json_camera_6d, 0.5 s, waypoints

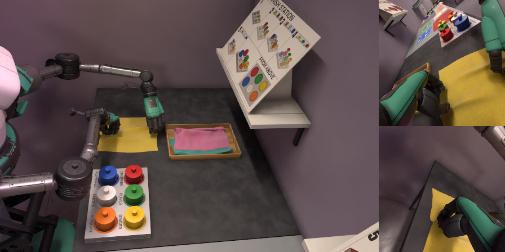R -355 31 1326, -10 75 66, 13 -65 75, 0, tips 16 48 120, 21 56 124, 4 54 124, -13 54 122, -28 55 110. L -170 7 1357, -8 77 63, -37 -61 70, 32, tips 15 -24 124, 21 -70 126, 4 -70 125, -13 -71 122, -28 -73 109. Base. Camera 1694, 10 -77 -64
{"right": {"position": [-0.355, 0.031, 1.326], "rotation": [-0.987, -0.156, 0.033, 0.127, -0.647, 0.752], "gripper": 0.000, "thumb": [0.016, 0.048, 0.120], "index": [0.021, 0.056, 0.124], "middle": [0.004, 0.054, 0.124], "ring": [-0.013, 0.054, 0.122], "little": [-0.028, 0.055, 0.110]}, "left": {"position": [-0.170, 0.007, 1.357], "rotation": [-0.926, 0.176, -0.334, -0.368, -0.612, 0.700], "gripper": 0.032, "thumb": [0.015, -0.024, 0.124], "index": [0.021, -0.070, 0.126], "middle": [0.004, -0.070, 0.125], "ring": [-0.013, -0.071, 0.122], "little": [-0.028, -0.073, 0.109]}, "base": [0.000, 0.000, 0.000]}

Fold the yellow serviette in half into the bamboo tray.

{"right": {"position": [-0.356, 0.034, 1.328], "rotation": [-0.987, -0.155, 0.033, 0.126, -0.644, 0.755], "gripper": 0.000, "thumb": [0.017, 0.057, 0.116], "index": [0.020, 0.047, 0.121], "middle": [0.004, 0.052, 0.123], "ring": [-0.013, 0.052, 0.122], "little": [-0.028, 0.054, 0.110]}, "left": {"position": [-0.170, 0.001, 1.359], "rotation": [-0.926, 0.174, -0.334, -0.368, -0.612, 0.700], "gripper": 0.063, "thumb": [0.015, -0.007, 0.124], "index": [0.021, -0.087, 0.126], "middle": [0.004, -0.087, 0.125], "ring": [-0.013, -0.087, 0.122], "little": [-0.027, -0.089, 0.109]}, "base": [0.000, 0.000, 0.000]}
